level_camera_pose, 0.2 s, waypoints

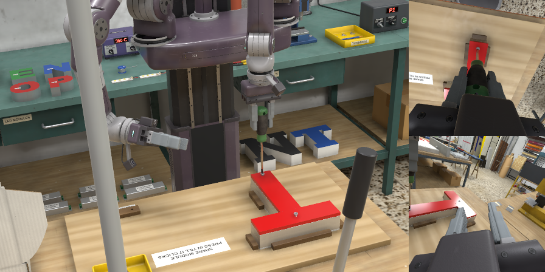R -103 747 1407, 91 7 -42, -33 -49 -80, 38. L 112 756 1518, 0 100 0, 96 0 27, 33. Base. Camera 1854, -2 46 89, 100 5 0
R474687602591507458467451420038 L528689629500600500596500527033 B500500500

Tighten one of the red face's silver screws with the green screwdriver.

R474687602591507458467450420038 L528688629500600501580500560000
